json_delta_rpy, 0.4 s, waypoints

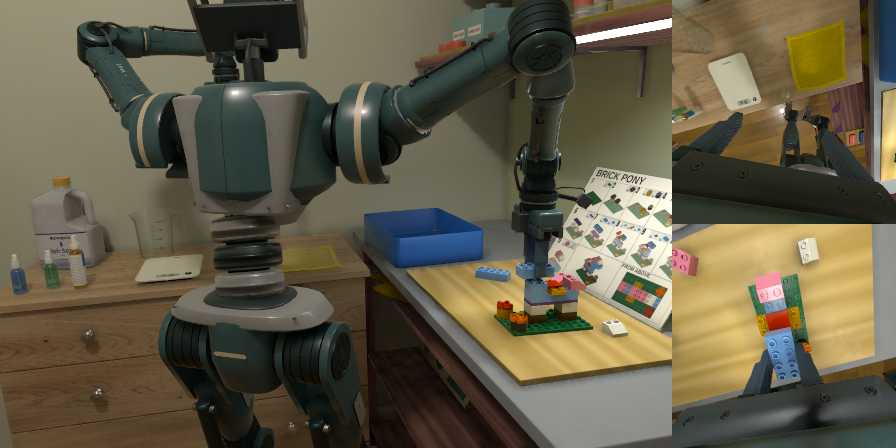R 174 -504 129, -1 0 -100, -91 -42 0, 30. L 380 260 402, 0 0 -100, 0 -100 0, 110. Base. Camera -897 -471 465, 92 32 -23, 32 -95 -4

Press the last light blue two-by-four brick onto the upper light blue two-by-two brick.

{"right": {"position": {"x": 0.1, "y": -4.0, "z": -7.9}, "rotation": {"roll": 0.0, "pitch": 0.2, "yaw": 0.7}, "grip": 0.00}, "left": {"position": {"x": 0.1, "y": 0.0, "z": -0.1}}, "base": {"forward": -0.1, "left": -0.1, "turn_left": 0.0}}
